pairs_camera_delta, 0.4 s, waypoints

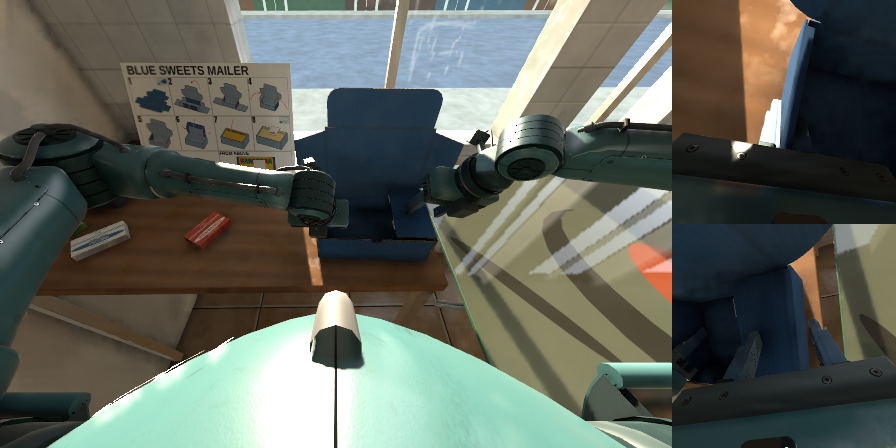R 186 -30 468, -24 30 92, 97 10 22, 58. L -31 -1 525, 2 19 98, 100 3 -2, 9. Base. Head 0 49. Camera 418, 0 -66 -75

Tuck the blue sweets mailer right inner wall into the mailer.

R: position x=-5 y=+16 z=+33 rotation rx=-0.8 ry=+10.8 rz=-3.4 grip=-19 | L: position x=+0 y=+0 z=+3 rotation rx=+0.8 ry=-0.4 rz=-0.4 grip=-9 | base forward=+0 left=+0 turn_left=+0.0
